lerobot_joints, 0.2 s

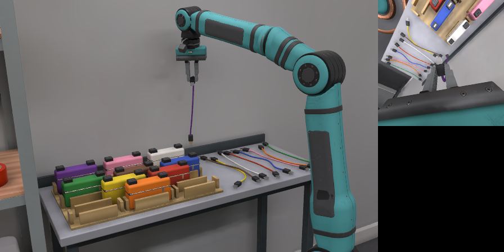R joints 2 3 76 -5 97 52, 683 -44 377, 6 -10 -99, 81 58 -1, 19. Base. Camera -441 1145 645, 67 -69 -27, -72 -69 -3
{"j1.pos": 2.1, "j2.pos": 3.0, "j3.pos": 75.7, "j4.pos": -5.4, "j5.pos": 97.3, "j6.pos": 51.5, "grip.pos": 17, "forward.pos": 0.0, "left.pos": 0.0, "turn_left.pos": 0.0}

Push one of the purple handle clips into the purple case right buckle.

{"j1.pos": 2.1, "j2.pos": 3.0, "j3.pos": 75.7, "j4.pos": -5.4, "j5.pos": 97.3, "j6.pos": 51.5, "grip.pos": 0, "forward.pos": -0.1, "left.pos": -0.1, "turn_left.pos": 0.0}
